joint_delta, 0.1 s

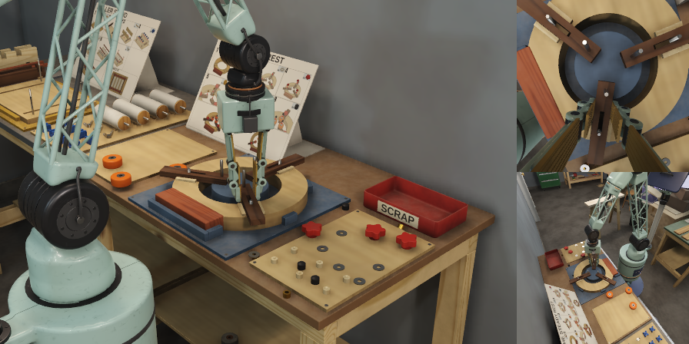R joints 95 12 139 0 29 116, -7 -448 65, 0 0 -100, -50 -87 0, 33. Torso joints 10. Camera -1154 538 827, 67 -60 -43, -67 -74 -1

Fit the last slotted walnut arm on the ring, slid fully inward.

R499500499500500500515
